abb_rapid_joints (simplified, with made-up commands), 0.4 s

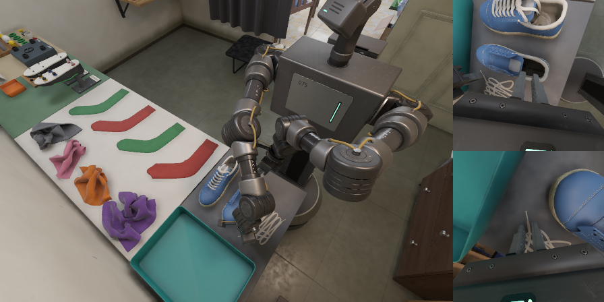R joints 91 -18 -124 46 -65 25 18, 590 43 39, 0 0 -100, -62 -78 0, 14. L joints 106 -5 -105 126 -67 -18 131, 384 -46 140, 27 -24 -93, -96 -7 -26, 14. Torso joints 720. Base. Camera 767 148 920, -41 -39 -83, -65 76 -4
T_ROB_R: MoveAbsJ [91.4,-18.4,-124.4,45.8,-64.7,24.7,17.8], v10, fine, tool0;
T_ROB_R: g_MoveTo 14.3;
T_ROB_L: MoveAbsJ [105.9,-5.2,-105.3,125.6,-66.6,-17.8,131.5], v10, fine, tool0;
T_ROB_L: g_MoveTo 13.9;
Set_torso [719.6];
Set_base [0.0,0.0,0.0];

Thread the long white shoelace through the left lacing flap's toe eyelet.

T_ROB_R: MoveAbsJ [89.0,-19.8,-126.0,40.9,-64.4,25.6,19.1], v50, fine, tool0;
